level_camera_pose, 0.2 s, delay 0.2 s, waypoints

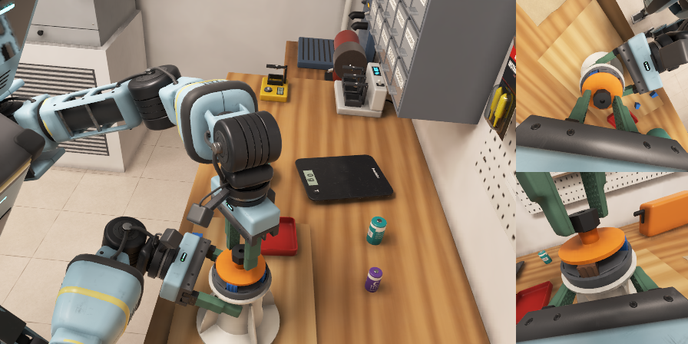R 3 628 490, 95 26 -19, -20 1 -98, 79. L 4 537 490, 0 100 0, -57 0 82, 40. Base. Camera 729, 3 61 79, 100 -5 0
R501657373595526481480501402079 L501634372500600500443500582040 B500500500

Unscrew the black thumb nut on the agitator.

R501657373595526481480500402070 L501634372500600500529500596040
